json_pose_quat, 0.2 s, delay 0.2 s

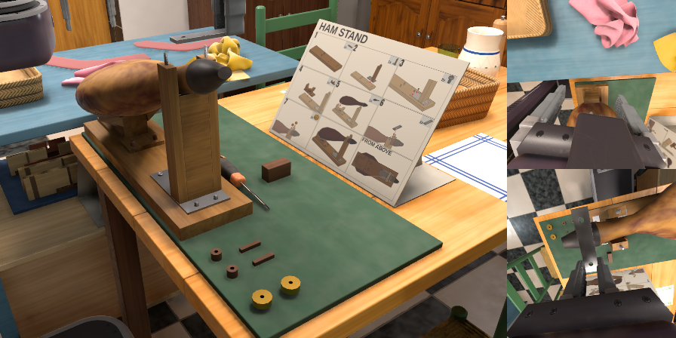R 365 -270 1127, -1 -1 -100, 1 100 -1, 23. L 325 332 1017, 0 0 -100, 97 -24 0, 94. Base. Camera -22 -930 1310, 47 73 -50, 84 -55 -1
{"right": {"position": [0.365, -0.270, 1.127], "rotation": [0.005, -0.007, -1.000, 0.006], "gripper": 0.023}, "left": {"position": [0.325, 0.332, 1.017], "rotation": [0.001, -0.789, -0.615, 0.002], "gripper": 0.094}, "base": [0.000, 0.000, 0.000]}

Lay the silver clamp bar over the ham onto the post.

{"right": {"position": [0.365, -0.237, 1.117], "rotation": [0.004, -0.002, -1.000, 0.001], "gripper": 0.000}}
